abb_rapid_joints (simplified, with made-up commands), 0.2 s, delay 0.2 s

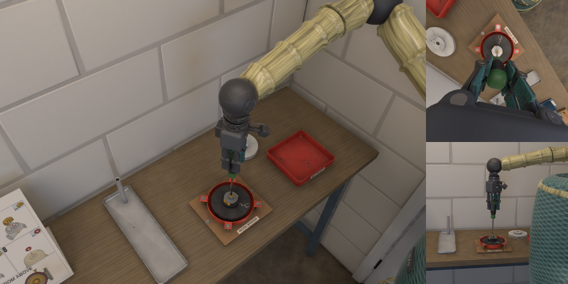R joints 120 37 68 110 112 79 -118, 676 -83 247, 0 1 -100, -7 100 1, 27. Torso joints 698. Base. Camera 463 503 1042, 28 -59 -76, -91 -42 0
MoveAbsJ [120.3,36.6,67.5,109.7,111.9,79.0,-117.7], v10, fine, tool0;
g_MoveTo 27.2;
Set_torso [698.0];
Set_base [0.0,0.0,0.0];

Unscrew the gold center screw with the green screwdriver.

MoveAbsJ [116.7,37.6,71.5,109.4,109.8,81.9,-156.6], v80, fine, tool0;
g_MoveTo 17.5;
